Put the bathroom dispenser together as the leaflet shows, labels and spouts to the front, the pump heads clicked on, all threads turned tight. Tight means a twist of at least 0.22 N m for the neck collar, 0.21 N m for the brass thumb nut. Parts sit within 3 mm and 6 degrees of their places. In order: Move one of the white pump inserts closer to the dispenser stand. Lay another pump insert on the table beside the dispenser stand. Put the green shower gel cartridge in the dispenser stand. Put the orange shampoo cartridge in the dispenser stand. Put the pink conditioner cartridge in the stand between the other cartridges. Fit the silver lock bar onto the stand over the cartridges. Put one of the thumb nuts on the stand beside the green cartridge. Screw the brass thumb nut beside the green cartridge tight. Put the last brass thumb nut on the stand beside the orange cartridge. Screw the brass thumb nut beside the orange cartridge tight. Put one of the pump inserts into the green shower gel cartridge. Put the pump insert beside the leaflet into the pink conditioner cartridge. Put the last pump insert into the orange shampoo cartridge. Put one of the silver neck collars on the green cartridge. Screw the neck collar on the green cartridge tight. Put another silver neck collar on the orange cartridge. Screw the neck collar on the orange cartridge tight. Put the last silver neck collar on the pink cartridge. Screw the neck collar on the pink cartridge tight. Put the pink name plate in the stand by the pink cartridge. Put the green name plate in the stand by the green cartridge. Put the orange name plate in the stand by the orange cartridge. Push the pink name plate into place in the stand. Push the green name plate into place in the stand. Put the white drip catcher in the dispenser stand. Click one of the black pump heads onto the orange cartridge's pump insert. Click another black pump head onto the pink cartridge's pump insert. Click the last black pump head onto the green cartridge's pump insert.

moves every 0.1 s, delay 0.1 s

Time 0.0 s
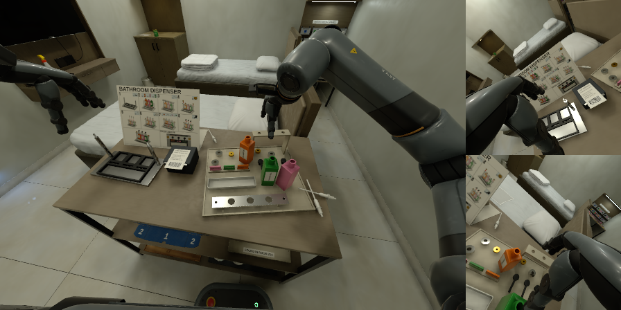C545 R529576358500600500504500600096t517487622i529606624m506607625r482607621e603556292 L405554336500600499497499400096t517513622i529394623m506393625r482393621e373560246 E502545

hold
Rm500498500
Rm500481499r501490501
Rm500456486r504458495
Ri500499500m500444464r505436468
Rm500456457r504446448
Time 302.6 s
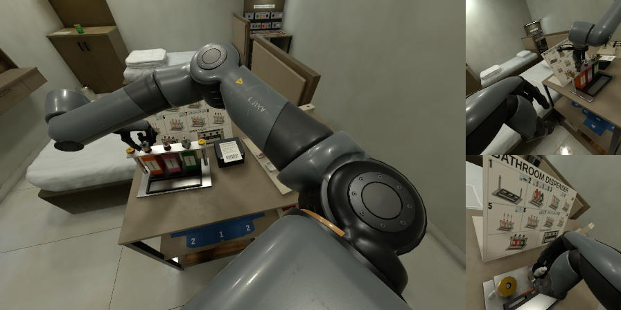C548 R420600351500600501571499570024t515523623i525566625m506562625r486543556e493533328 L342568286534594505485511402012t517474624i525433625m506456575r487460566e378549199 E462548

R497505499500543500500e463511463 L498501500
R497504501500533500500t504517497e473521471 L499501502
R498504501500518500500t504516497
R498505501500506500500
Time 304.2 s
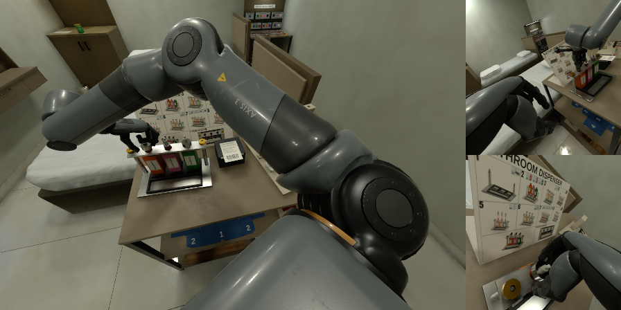C548 R421601351501600501565499576040t516517623i526575625m506573624r487542560e487524318 L343568286534594505485511402012t517474624i525433625m506456575r487460566e379549199 E462548

R502499499500448501500i500499500m500500501r500499505e540475517
R501499499500448501500m500498500r500500504
R501499500500447500500
R502500501499447500500m500499500e544495518
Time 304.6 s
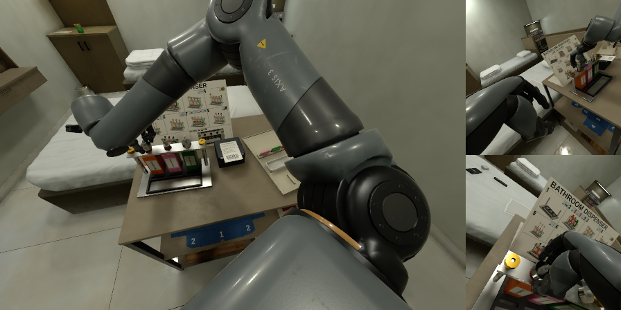C548 R421601351501600501491499600040t517519624i526575624m506576625r487540566e504514326 L343568286534594505485511402012t517474624i525433625m506456575r487460566e379549199 E462548

R502500501499448500500
R501500501499449501500e536504513
R501501502499455501500
R500499502500462501500
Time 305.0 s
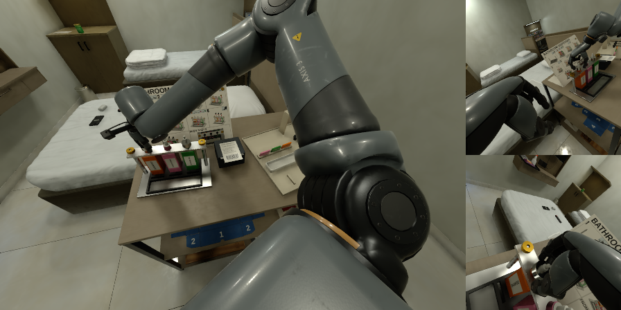C548 R421602350501600500423501564039t517519624i526575624m506575625r487540566e521514333 L343569286534594505485511402012t517474624i525433625m506456575r487460566e378549198 E462548

R500500502500466500500
R500500502500468500500
R500499502500470500500e508522512
R500500501500471500500e511538518
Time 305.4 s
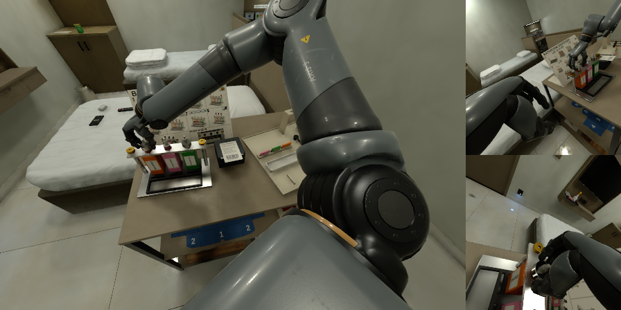C548 R421601351501600500402501517039t517519624i526575624m506575625r487540566e526515335 L343569286534594506485511402012t517474624i525433625m506456575r487460566e379549199 E462548

R501501502500468500500e508548518
R501500502500463500500e499554515
R500500501500459500500e488554509
R500500500500461500500
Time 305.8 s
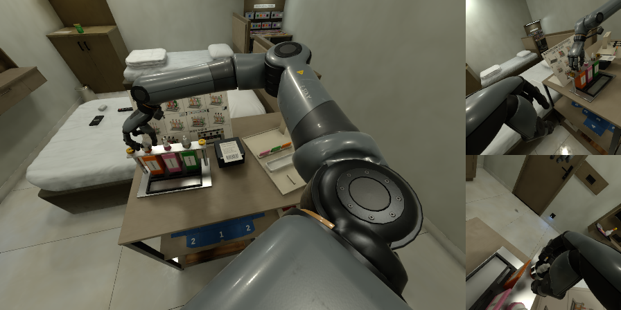C548 R421602351502600500406501466039t517519624i526574624m506575625r487540566e529535342 L343568286534594505485511402012t517474624i525433625m506456575r487460566e378549198 E462548

R500500500500467500500
R499498499500480500500
R500499499500493500500
hold
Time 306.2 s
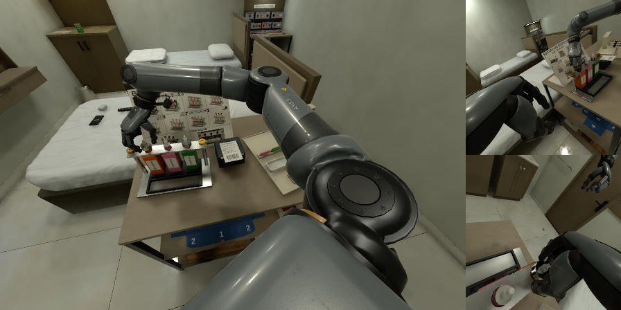C548 R421601351501600499427500432039t517519624i526574624m506575625r487540566e520546342 L343569286534594505485511402012t517474624i525433625m506456575r487460566e379549198 E462548

hold
hold
hold
R498500500501501500500t500506500i500496500m500495500
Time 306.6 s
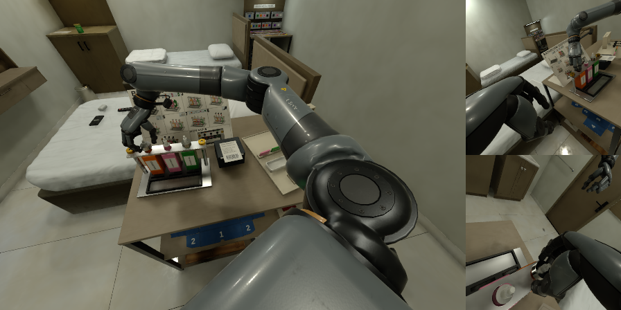C548 R421601351501600499427500432039t517519624i526574624m506575625r487540566e520546342 L343568286534594505485511402012t517474624i525433625m506456575r487460566e379549198 E462548

hold
R499499499500502499500t500506500i500496500m500495500
Rt500505500i500496500m500495500
R500500500500502500500t500500499i500501500m500495500
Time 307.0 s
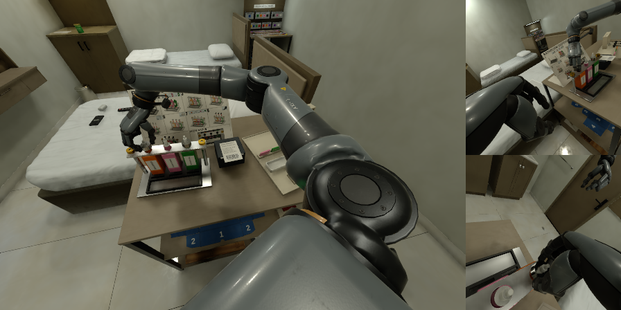C548 R421601351502600500425502434030t516524624i526571625m506570625r487540566e520546342 L343568286534594505485511402012t517474624i525433625m506456575r487460566e379549199 E462548

R500500500500505501500i500501500m500494500
R501500500500513500500t501508498i500497500m500497499
R501500500501522500500t502516497i499493499m500496498r500500497
R500500499501531500500t502512498i500495499m500498498e522482502
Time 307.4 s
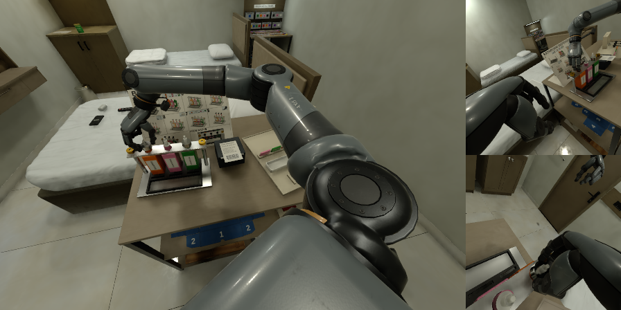C548 R421601351502600500416502445029t516524623i526570625m506568625r487540566e522545343 L343568286534594505485511402012t517474624i525433625m506456575r487460566e379549199 E462548

R501500499500537500500t502512498i500496499m500496498r500500497e521472499
R501500499500539501500t502513497i500494499m500494498r500500497
R500500499500538501500t502515496i499492498m500493497r500500497
R499500498500537501500t502517496m500492497e503479495
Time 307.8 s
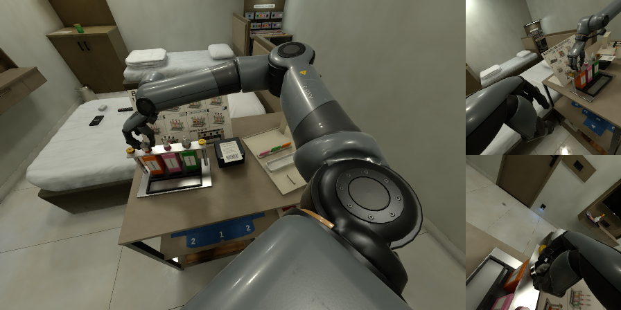C548 R421602351502600500400502498027t516526623i526571625m506568625r487540562e531535342 L343569286534594505485511402012t517474624i525433625m506456575r487460566e378549199 E462548

R499500499500538500500t503518495i499490498m500491497r500500497
R500500499500540500500i499491498
R499500499501543501500r500501497e486497498
R499500499501547501500
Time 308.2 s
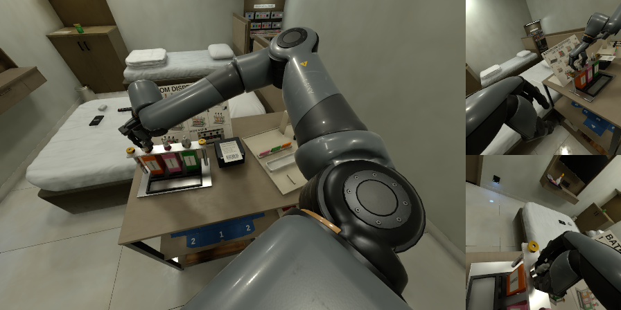C548 R421602350501600499416502554026t516526623i526570625m506568624r487540559e530530341 L343568286534594505485511402012t517474624i525433625m506456575r487460566e379549199 E462548

R499500499500551500500
R498500500500553500500r500501499e458499490
R498500500501553499500
R498500500501553499500
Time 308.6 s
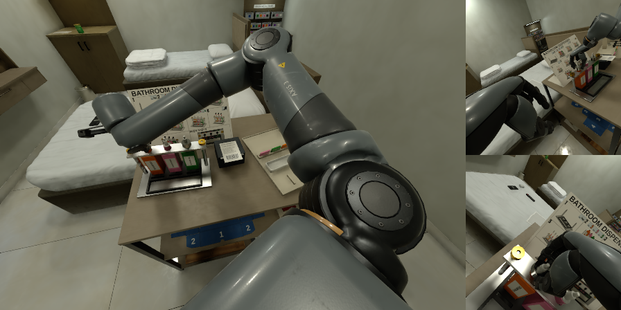C548 R420602350500600500476500597026t515526623i526570625m506568624r487542557e517529338 L343569286534594505485511402012t517474624i525433625m506456575r487460566e378549198 E462548

R498500500500554500500e453508480
R499500500500554500500
R499500500500553499500e456514475
R499501501500553499500e455507467
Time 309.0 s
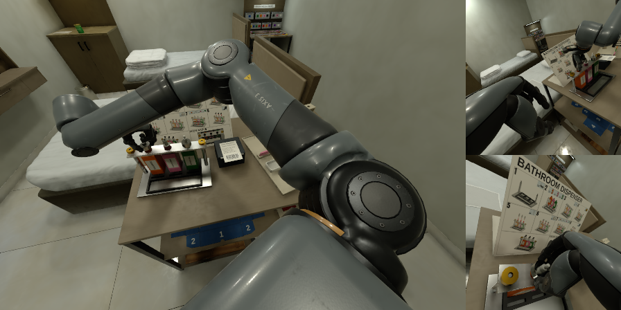C548 R420601351500600501554499584026t515526623i526570625m506568624r487542557e498532331 L343568286534594505485511402012t517474624i525433625m506456575r487460566e379549199 E462548

R499501500500552499500e454505459
R499500500500545500500t506518496r500501500e462510461
R499500500499534500500
R499499500499519500500
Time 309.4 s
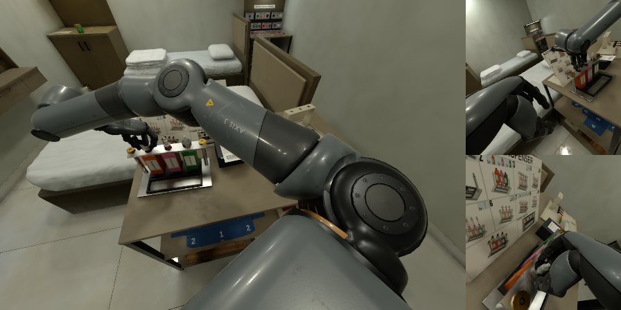C548 R420601351501600503596498529026t516527623i526570625m506568625r486543557e480536316 L343569286534594506485511402012t517474624i525433625m506456575r487460566e379549199 E462548

R500500500
hold
hold
R500500501499499500500t502513496i499492498m500493497
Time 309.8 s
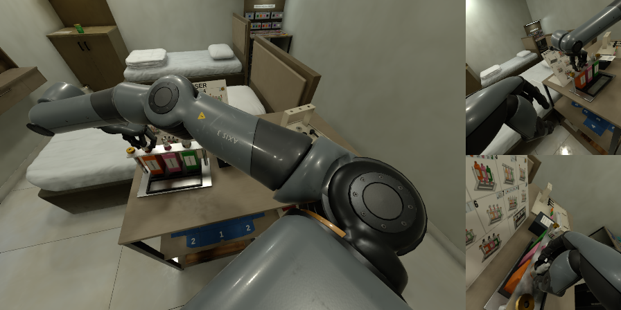C548 R420601351501600502598498518026t517527624i526571625m506568625r486543557e476541312 L343568286534594505485511402012t517474624i525433625m506456575r487460566e379549199 E462548

R500500501499498500500t501504499i500497499m500498499
R501500500499498500500t500499500i500501500m500501500
R500500500499495500500t500499500i500501500m500501500
R500500500499487500500t500499500i500502500m500502500e508485507
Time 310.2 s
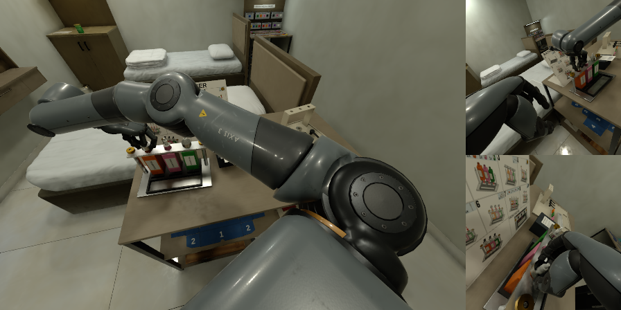C548 R420601351501600502598498521029t516525624i526572625m506569625r486543557e477540312 L343568286534594505485511402012t517474624i525433625m506456575r487460566e379549199 E462548

R500500499499477500500t500498500i500502500m500502500e513472508
R500500499499463500500t500493500i500505500m500505500r500499501e520462511
R501500499499453500500t500494500i500504500m500505500r500499505
R502500499499449500500i500501500r500497507
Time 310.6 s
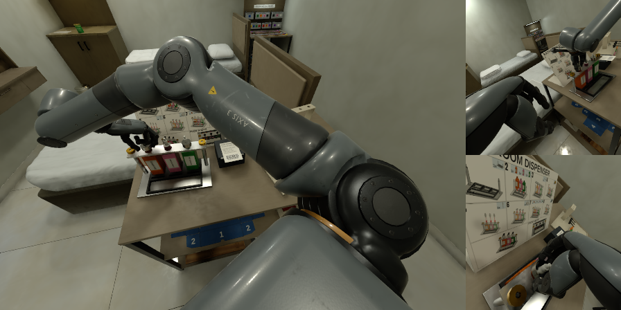C548 R420601351501600502579498561037t516521624i526576625m506573625r486543557e483529316 L343569286534594505485511402012t517474624i525433625m506456575r487460566e379549199 E462548

R502500499500447500500t500499500i500498500m500501500r500498507
R501500499500447500500m500499500r500499505
R501500498499448499500r500500503
R501500498499448499500e542490518
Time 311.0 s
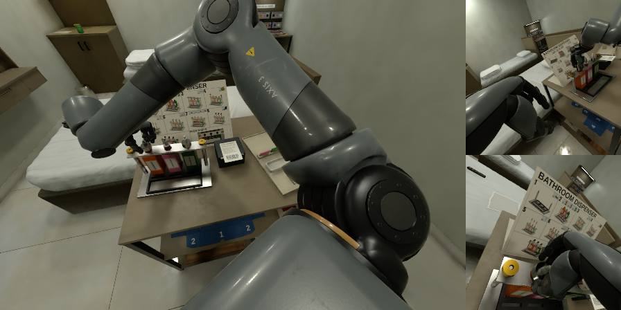C548 R420601351501600501511499599040t516519624i526575625m506575625r487540565e499517325 L343569286534594505485511402012t517474624i525433625m506456575r487460566e379549199 E462548

R501501500499448500500r500500501
R501501500499448501500e542500516
R502501501499449501500
R501500501500455500500e527503508
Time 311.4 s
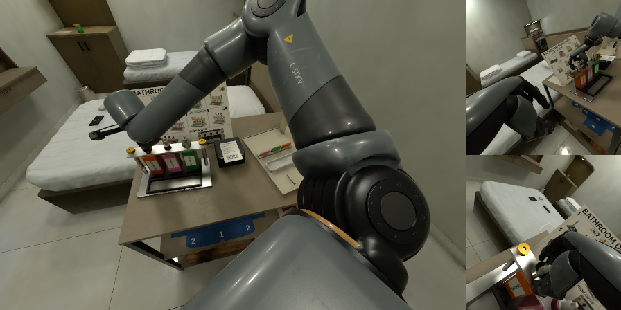C548 R421602350501600500436501577039t516519624i526575625m506575625r487540566e517514332 L343569286534594505485511402012t517474624i525433625m506456575r487460566e379549198 E462548

R501501502500462500500
R500500501499465500500
R499500501499468500500
R499499502500470500500e506518510
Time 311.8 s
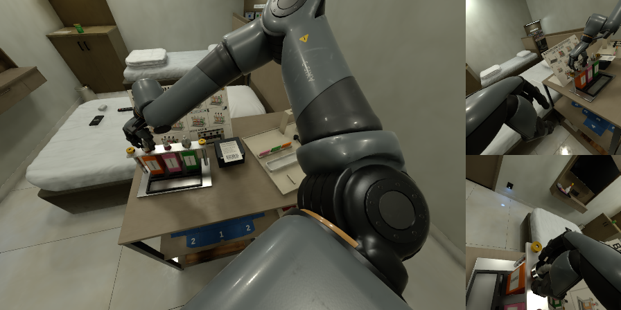C548 R421602350502600500404502529039t516519624i526575625m506575625r487540566e525515334 L343568286534594505485511402012t517474624i525433625m506456575r487460566e379549199 E462548

R500500501500471500500e510535517
R501501501500468499500e508547518
R501500502500463499500e500554515
R501500501500459500500e488552510
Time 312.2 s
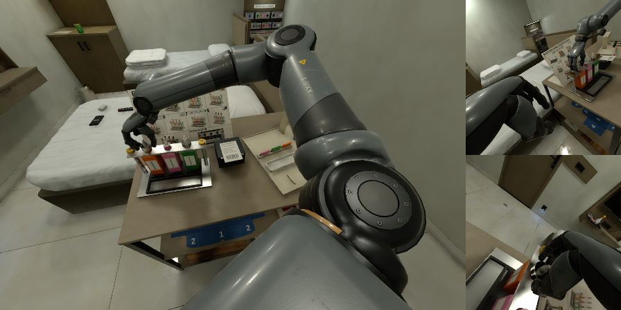C548 R421602351502600500402502482039t516519624i526575625m506575625r487540566e528528340 L343568286534594505485511402012t517474624i525433625m506456575r487460566e378549198 E462548

R500500501499461500500
R499499500499467500500
R499499499500480500500
R500500499501493500500
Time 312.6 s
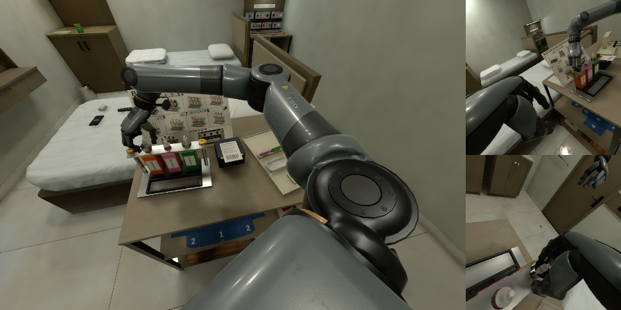C548 R421602351502600499425501434039t516519624i526575625m506575625r487540566e521545342 L343569286534594505485511402012t517474624i525433625m506456575r487460566e379549198 E462548

hold
hold
R500499500500500500500
hold
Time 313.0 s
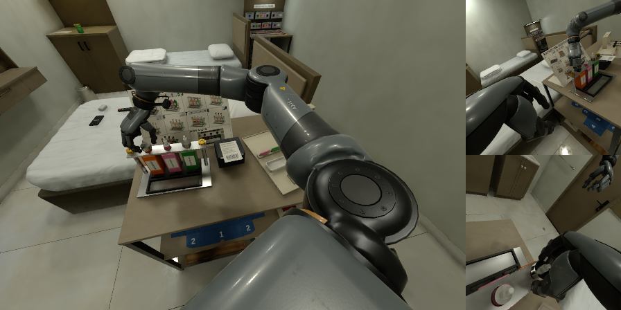C548 R421602351502600500426501432039t516519624i526575625m506575625r487540566e519546342 L342568286534594505485511402012t517474624i525433625m506456575r487460566e378549198 E462548

Rt500505500i500495500m500495500
R500500500500501500500
Rt500505500i500495500m500494500
R500500500500502500500t500504500i499495500m500494500
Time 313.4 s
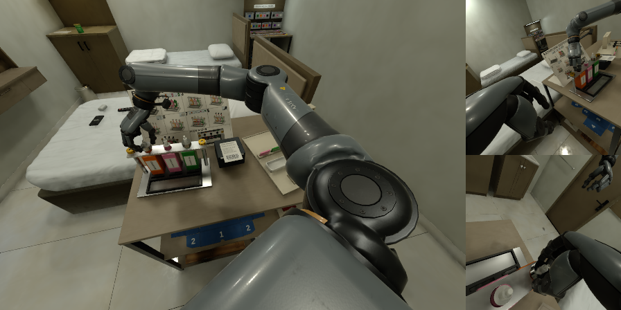C548 R421602351502600500426501433031t516523624i526571625m506570625r487540566e519546342 L343568286534594505485511402012t517474624i525433625m506456575r487460566e379549199 E462548

R500500500500503500500t500499500i500499500m500494500
R501500500500503500500t501503499i500498499m500498499
R501500500500507500500t501511498i500496499m500497498r500500498
R501500500500516500500t502518496i499493498m500495497r500500497
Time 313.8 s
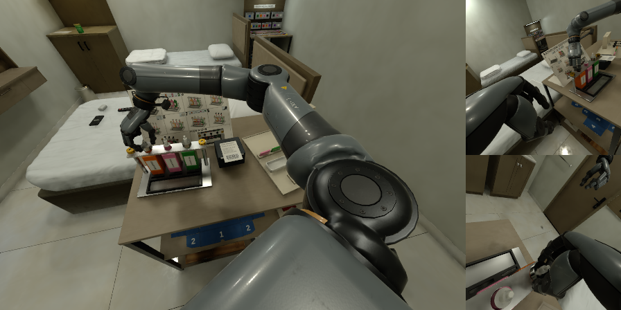C548 R421602351502600500423501436029t516522624i526569625m506567625r487540566e520545342 L343569286534594505485511402012t517474624i525433625m506456575r487460566e379549199 E462548

R501500500500525500500t502514497i500494499m500495498e521485502
R501500499500533500500i499493499m500494498r500500497
R500500499500537500500t503515496i499491498m500492497r500500497e518469497
R500500499500537501500t503517496i499490498m500491497
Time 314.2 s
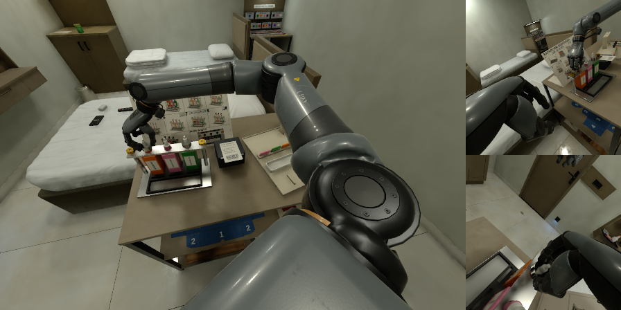C548 R421602351502600499404502473027t516525623i526570625m506568624r487540563e528540343 L343569286534594505485511402012t517474624i525433625m506456575r487460566e379549198 E462548

R500500499500536501500t503518495r500500497
R500500498500534500500e501477493
R500500499501535500500r500501497
R499500499501539500500
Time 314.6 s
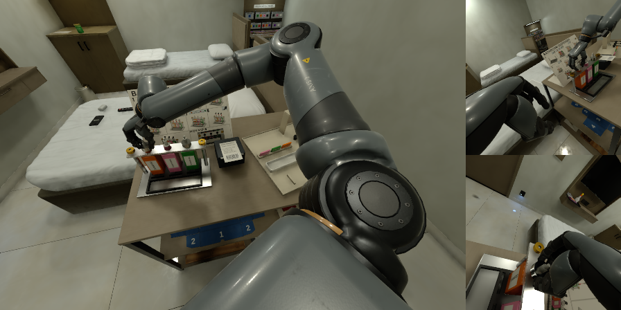C548 R421602350502600499404502526026t516525623i526569625m506567624r487540560e531527340 L343568286534594505485511402012t517474624i525433625m506456575r487460566e378549198 E462548

R499500499500542500500
R499500499500546500500r500501498e476497496
R499500499500551500500
R498500499501553500500e459498489
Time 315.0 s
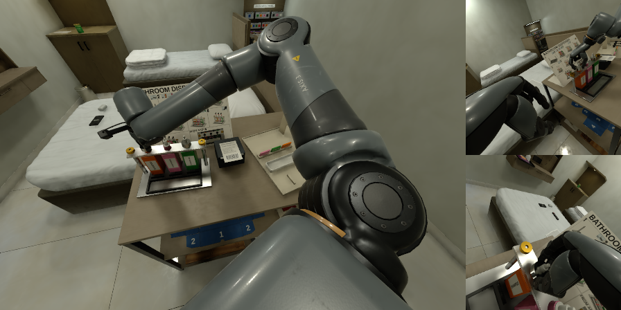C548 R421602350501600499440501580026t516525623i526569625m506567624r487542557e525526339 L343568286534594505485511402012t517474624i525433625m506456575r487460566e378549198 E462548

R498500499501553499500
R499500500500553499500e453505483
R499500500500554500500
R499500499500554499500
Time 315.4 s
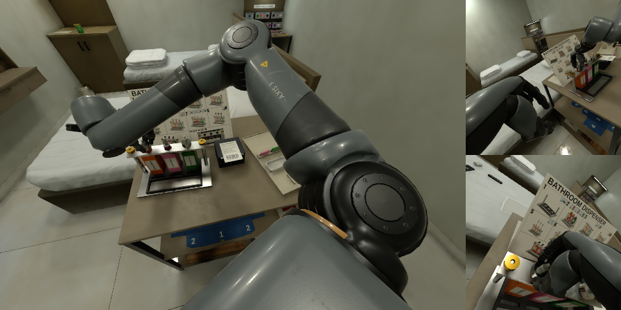C548 R420602351500600500516500599026t516525623i526569625m506567624r487542556e507526334 L343568286534594505485511402012t517474624i525433625m506456575r487460566e379549199 E462548

R499500499499553499500e456517476
R499501500499553499500e458516471
R499501500500552499500e458515464
R499501499500544499500e464514462
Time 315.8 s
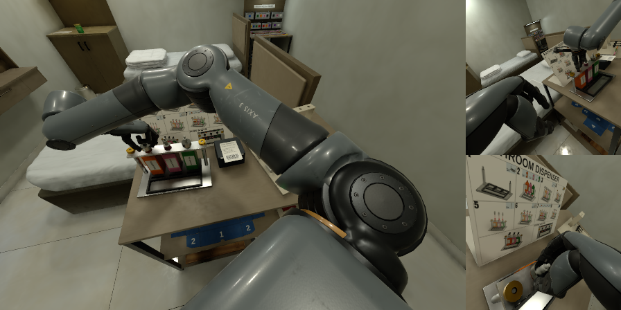C548 R420602351501600501582499557026t515525623i526569625m506567624r487542556e488533324 L343569286534594505485511402012t517474624i525433625m506456575r487460566e379549199 E462548

R499500499499534500500
R499500500499519501500
hold
R500500499499501500500
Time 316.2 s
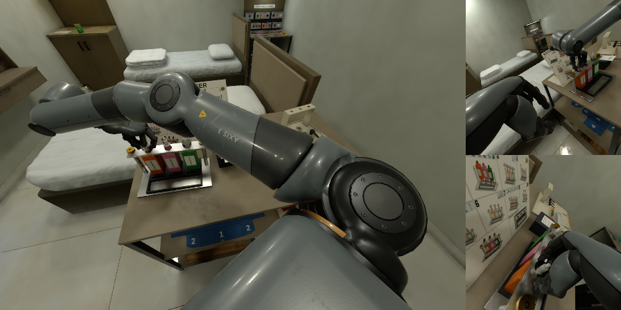C548 R420601351501600502598499519026t515525623i526569625m506568624r487542556e477540312 L343568286534594505485511402012t517474624i525433625m506456575r487460566e379549199 E462548

hold
Rt504515497i499491498m500493498r500501500
Rt503509499i499494499m500496499
R500500500499499500500t501503500i500498500m500498500r500501500
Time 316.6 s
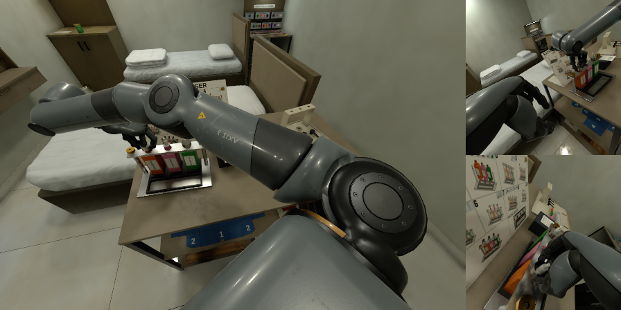C548 R420601351501600502598498518027t516525623i526569625m506568625r486543556e477540312 L343568286534594505485511402012t517474624i525433625m506456575r487460566e379549199 E462548

R500500500499498500500t499500500i500501500m500501500r500499500
R500501500499497500500t499499500i500501500r500499500
R499501500500495501500t500499499i500502499m500502499
R499500499500487501500t500498500i500502500m500502500
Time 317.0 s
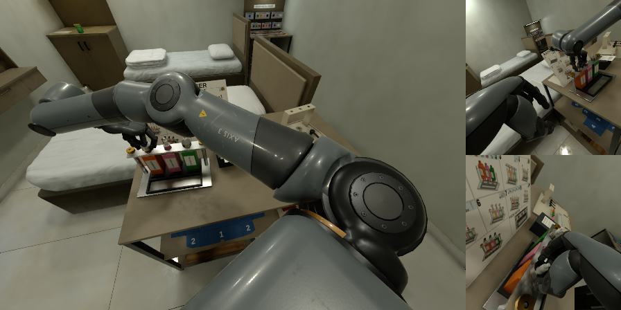C548 R420601351501600501598498522030t516524624i526571625m506569625r487542556e477540312 L343568286534594505485511402012t517474624i525433625m506456575r487460566e379549199 E462548

R500500499500477500500t500496500i500504500m500505500r500499502e514477512
R501500500500464500500t501496500m500505500r500499505
R501500500500453500500r500498506e530465519
R501500499500448500500i500500499r500499506
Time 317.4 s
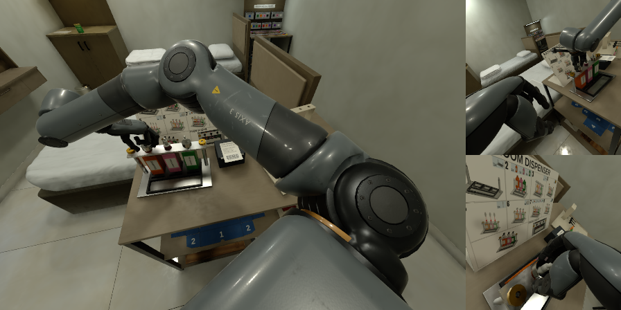C548 R420602351500600502579499561038t516520623i526575625m506575625r487541559e484530318 L343569286534594505485511402012t517474624i525433625m506456575r487460566e379549199 E462548

R502500498499448500500r500500505e537472518
R502500499499448500500i500499500m500499500r500500504
R501500499500448500500
R501501499500448500500e543490518
